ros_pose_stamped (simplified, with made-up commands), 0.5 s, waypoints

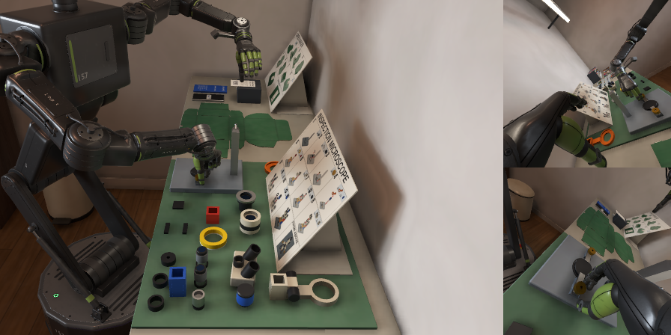R 407 93 57, 2 2 -100, -45 89 1, 27, tips 15 26 125, 19 71 127, 6 65 125, -10 40 65, -21 39 59. L 359 431 274, 32 -38 -87, -55 67 -50, 96, tips 15 12 123, 21 -106 124, 4 -106 125, -13 -107 122, -28 -104 102. Base. Camera 998 -788 778, -37 76 -54, 88 47 6
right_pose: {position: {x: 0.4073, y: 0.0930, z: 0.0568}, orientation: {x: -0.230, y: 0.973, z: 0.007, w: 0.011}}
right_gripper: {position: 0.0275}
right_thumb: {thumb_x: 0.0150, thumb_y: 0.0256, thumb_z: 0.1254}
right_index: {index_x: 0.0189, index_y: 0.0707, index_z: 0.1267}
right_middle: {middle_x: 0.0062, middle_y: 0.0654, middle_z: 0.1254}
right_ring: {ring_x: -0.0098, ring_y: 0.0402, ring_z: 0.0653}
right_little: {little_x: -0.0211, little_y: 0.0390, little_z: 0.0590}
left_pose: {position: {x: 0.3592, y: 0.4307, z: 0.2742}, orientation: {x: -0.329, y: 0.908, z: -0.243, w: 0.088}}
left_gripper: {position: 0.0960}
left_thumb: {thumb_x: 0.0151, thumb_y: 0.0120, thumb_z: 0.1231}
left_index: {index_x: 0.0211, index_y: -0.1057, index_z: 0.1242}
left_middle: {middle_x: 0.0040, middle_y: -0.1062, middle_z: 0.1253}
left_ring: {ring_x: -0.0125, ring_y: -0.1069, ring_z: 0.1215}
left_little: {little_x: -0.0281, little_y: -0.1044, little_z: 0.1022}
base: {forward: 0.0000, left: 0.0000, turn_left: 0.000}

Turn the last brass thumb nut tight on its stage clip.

right_pose: {position: {x: 0.3958, y: 0.0891, z: 0.0548}, orientation: {x: -0.110, y: 0.994, z: 0.000, w: -0.003}}
right_gripper: {position: 0.0000}
right_thumb: {thumb_x: 0.0166, thumb_y: 0.0474, thumb_z: 0.1199}
right_index: {index_x: 0.0225, index_y: 0.0555, index_z: 0.1230}
right_middle: {middle_x: 0.0062, middle_y: 0.0563, middle_z: 0.1224}
right_ring: {ring_x: -0.0096, ring_y: 0.0400, ring_z: 0.0636}
right_little: {little_x: -0.0208, little_y: 0.0390, little_z: 0.0571}
left_pose: {position: {x: 0.3580, y: 0.4299, z: 0.2748}, orientation: {x: -0.326, y: 0.908, z: -0.246, w: 0.089}}
base: {forward: -0.0001, left: -0.0003, turn_left: 0.000}
